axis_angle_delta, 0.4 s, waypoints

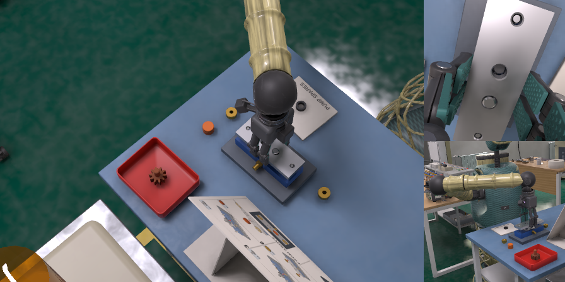R 693 17 89, 0 0 -100, -92 -38 0, 56. Camera 999 560 1360, -13 -43 -89, -93 38 -4

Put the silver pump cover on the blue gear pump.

position: -0.1 0.0 -1.0; gripper: 4.2
